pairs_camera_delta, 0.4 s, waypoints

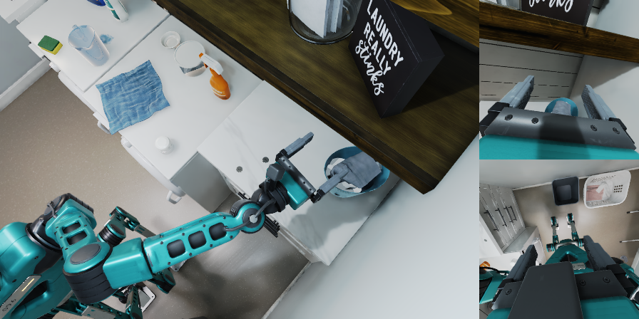R -370 418 518, 12 32 94, -65 74 -18, 94. L 180 -7 672, 79 -57 23, 61 72 -32, 94. Camera 1030, -12 -33 -94

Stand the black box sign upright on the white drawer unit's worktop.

R: position x=+0 y=-1 z=-2 | L: position x=-3 y=-19 z=-46 rotation rx=+3.5 ry=+3.6 rz=-5.3
